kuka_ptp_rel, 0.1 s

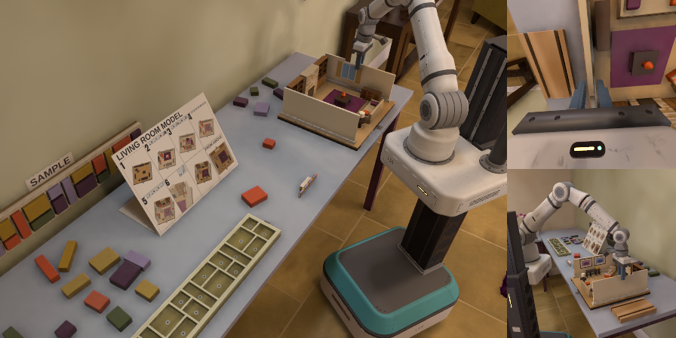R joints 105 48 84 1 49 -45, -103 -600 125, 1 0 -100, 87 49 1, 20. Torso joints 572. Base. Camera 1087 750 1102, -33 -66 -68, -90 44 1

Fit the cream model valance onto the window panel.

PTP_REL {A1 -0.32, A2 -2.53, A3 0.49, A4 -0.01, A5 2.00, A6 -0.40}
GRIP(44.7)
